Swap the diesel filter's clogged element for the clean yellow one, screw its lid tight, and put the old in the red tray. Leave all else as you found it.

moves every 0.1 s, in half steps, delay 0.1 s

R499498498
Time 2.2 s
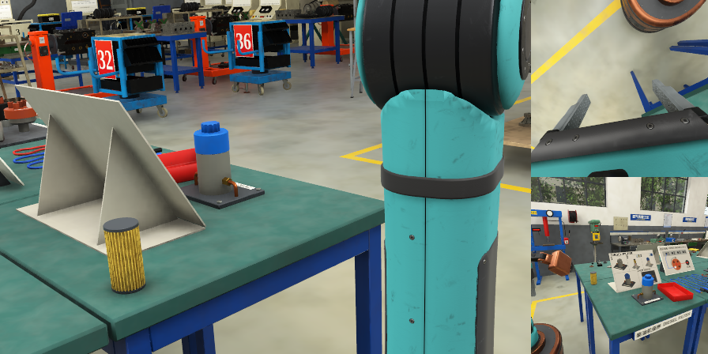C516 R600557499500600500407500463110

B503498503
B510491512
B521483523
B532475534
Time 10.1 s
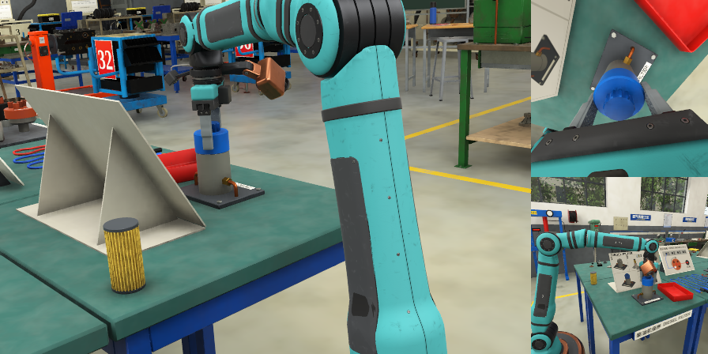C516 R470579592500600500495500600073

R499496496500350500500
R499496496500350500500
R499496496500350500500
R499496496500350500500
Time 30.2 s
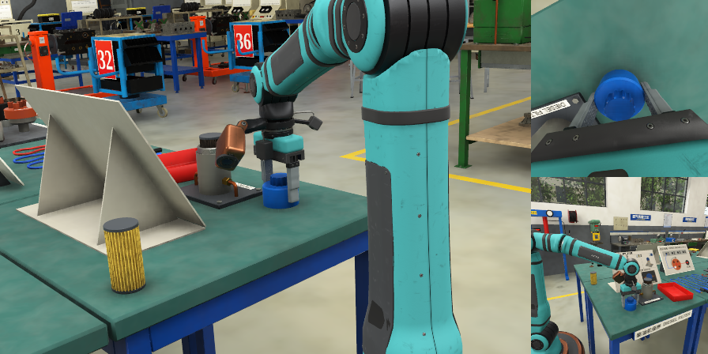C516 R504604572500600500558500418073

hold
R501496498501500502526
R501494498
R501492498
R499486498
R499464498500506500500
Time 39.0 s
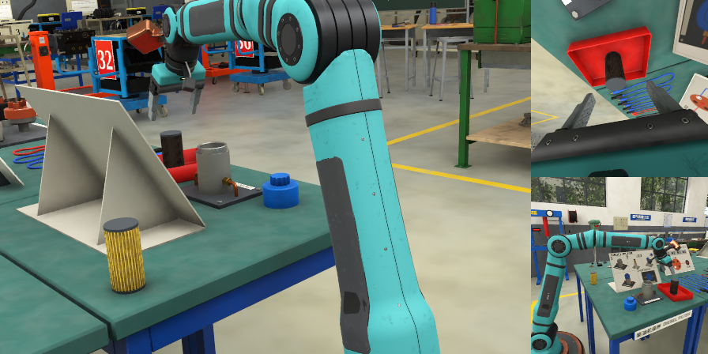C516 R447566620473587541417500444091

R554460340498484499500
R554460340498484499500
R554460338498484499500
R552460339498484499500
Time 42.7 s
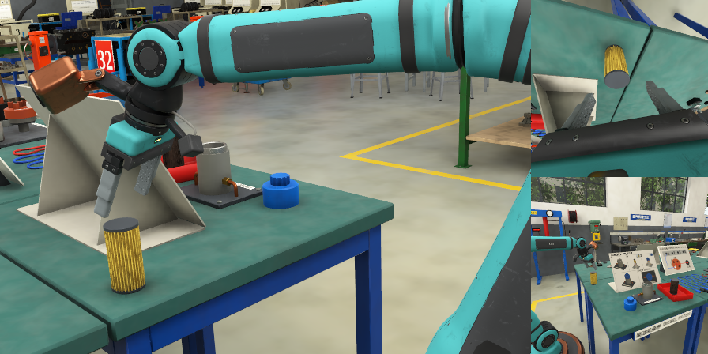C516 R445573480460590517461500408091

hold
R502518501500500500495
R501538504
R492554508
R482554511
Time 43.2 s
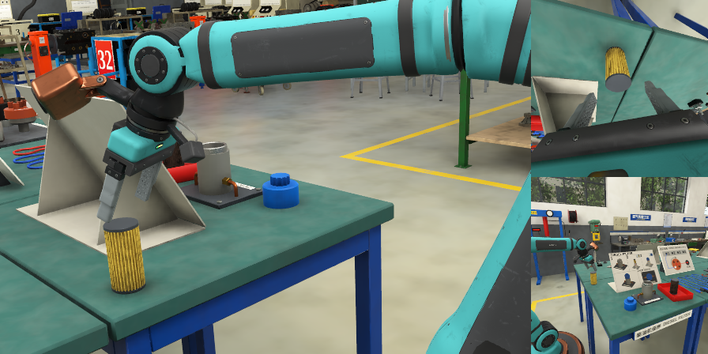C516 R445577480460590517461500408086

R482546509
R488534503500500500460
R496518501500500500460
R499506498500500500460
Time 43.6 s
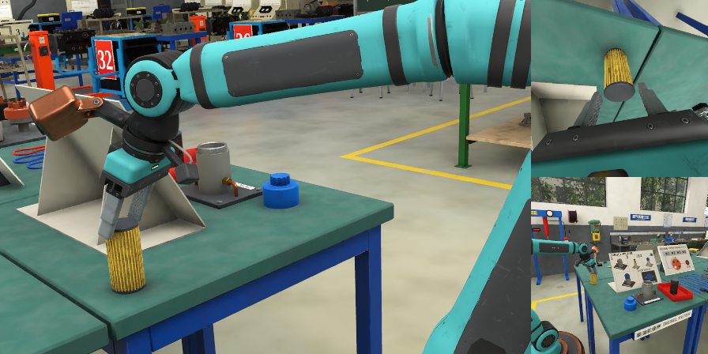C516 R442583482460590517461500408051

R500502500500500500490
R499502498500500500490
R499502498500500500490
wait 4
R502474499
R503444503
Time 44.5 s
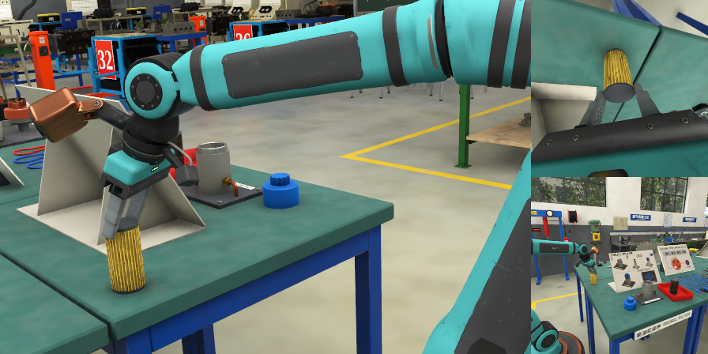C516 R442583482460590517461500408051

R513404517500504500500
R528378534500506500500
R550378561500512500500
R569392587500516500500
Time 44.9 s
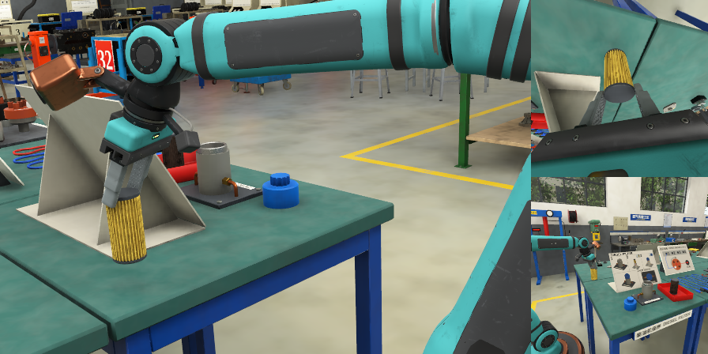C516 R445567486461590518459500409051

R586420609500522500500
R596444623502524499500
R600462632502526499500
R602470638502528499500
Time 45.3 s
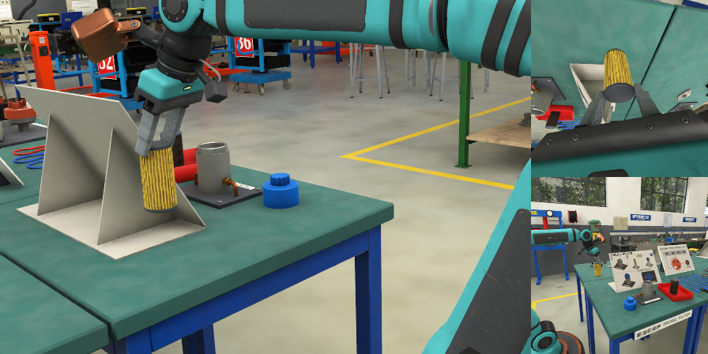C516 R459557504462590521449499414051

R594474642501528498500
R586476649501528498500
R569474655503528497500
R554474661501530498500
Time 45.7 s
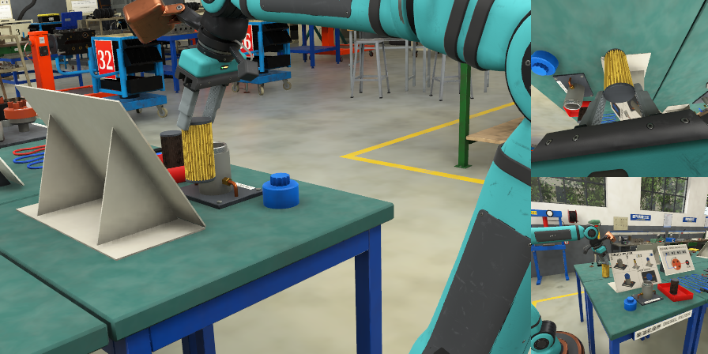C516 R472553527466590526437499423051

R533474667501530498500
R515476670502528499500
R499476670502528499500
R486476670504526499500
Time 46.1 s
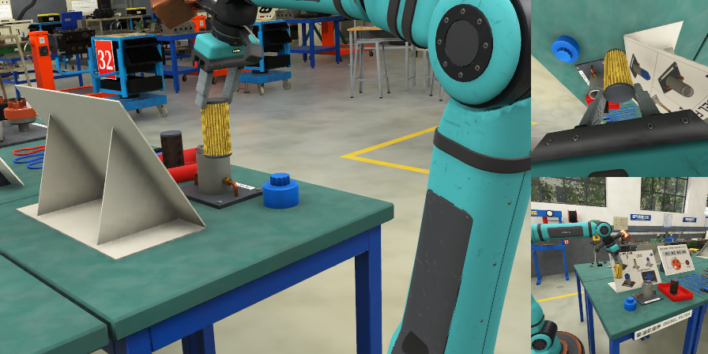C516 R475549553471591531426499433051

R477476668502526499500
R473478667502526499500
R474488663502528499500
R476504649502530499500
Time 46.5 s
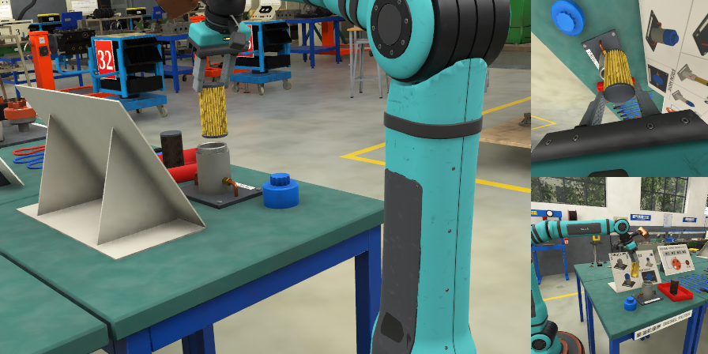C516 R471545579476591535417499444051

R484526610502528499500
R489542567502524499500
R496538530502516499500
hold
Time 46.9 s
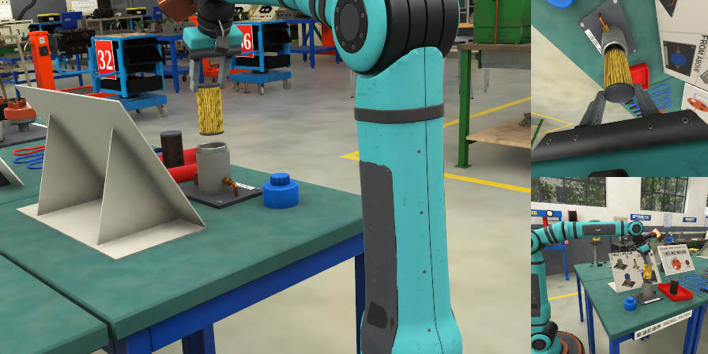C516 R469550593481591538410500456051

R501508502502504499500
hold
R499498498
hold
hold
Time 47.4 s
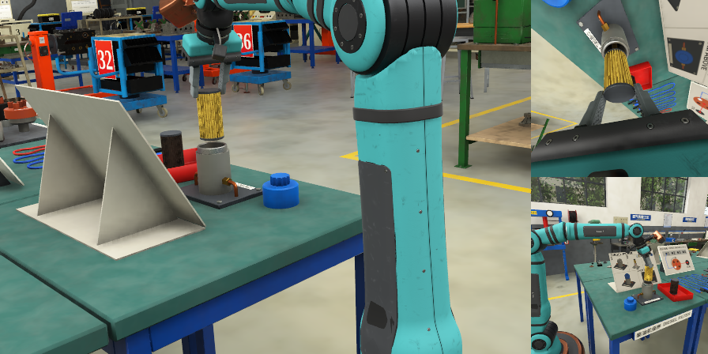C516 R469552594482590539409500458051

hold
hold
R501496496
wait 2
R499512496
R499528496
R501548496
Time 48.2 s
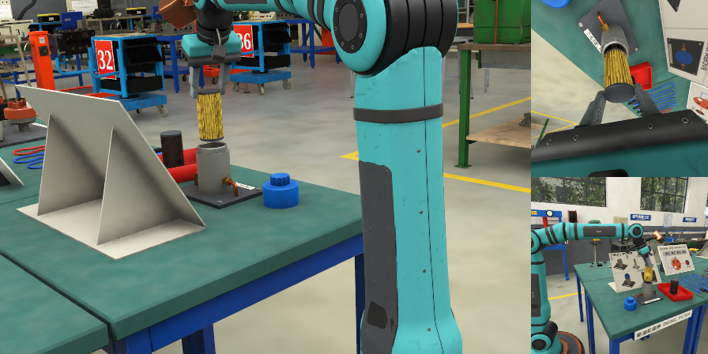C516 R469553593482590539409500458051

R501562496
R501574496
R501582498
R501576498
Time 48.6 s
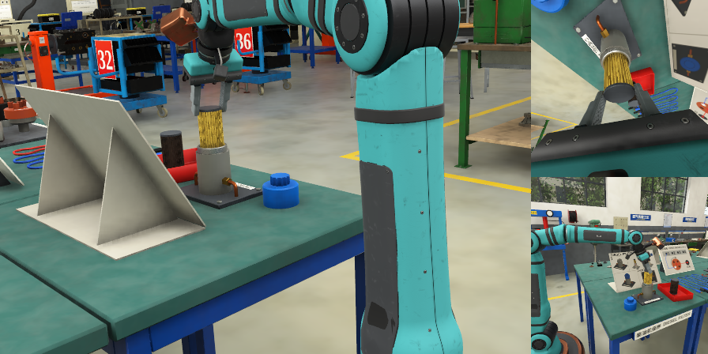C516 R469565593482590539409500458051

R501562498
R501548498
R501538496
R499526498
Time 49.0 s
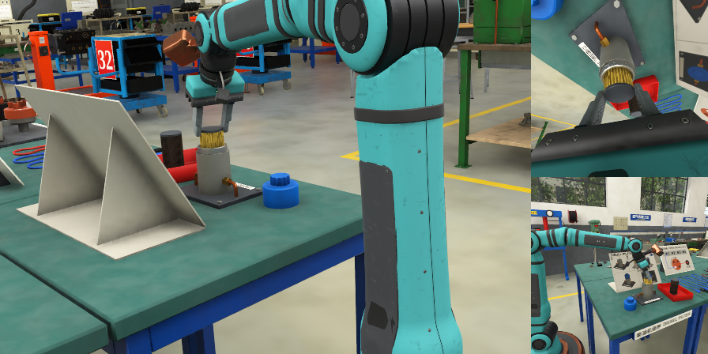C516 R469574593482590539409500458051

hold
hold
hold
hold
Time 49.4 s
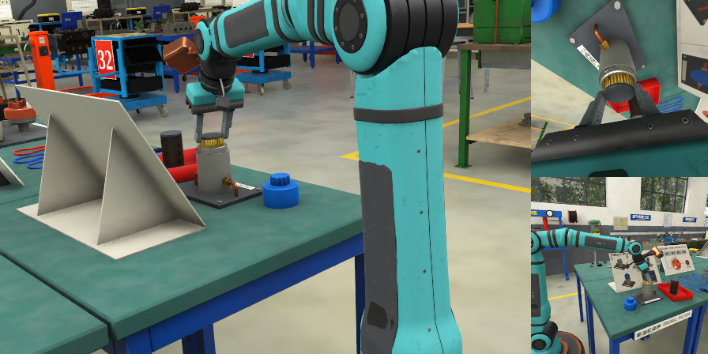C516 R469576593482590539409500458051

R501496498500500500540
R501494498
R501492498
R501486498500498500500
R501466496498484499500
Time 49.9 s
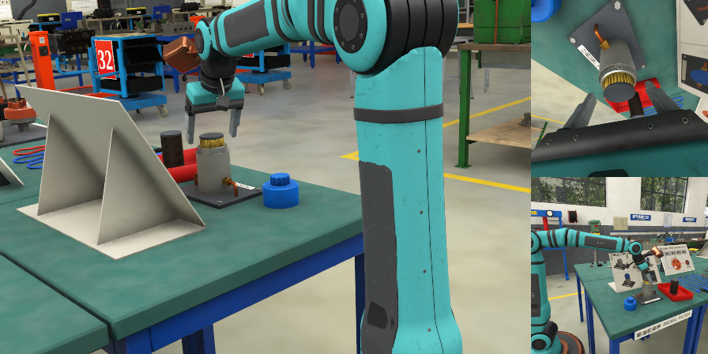C516 R469575593482590539409500458091

R508446490493466496519
R528452474487438491500
R553474457482412486500
R579506441480392480500
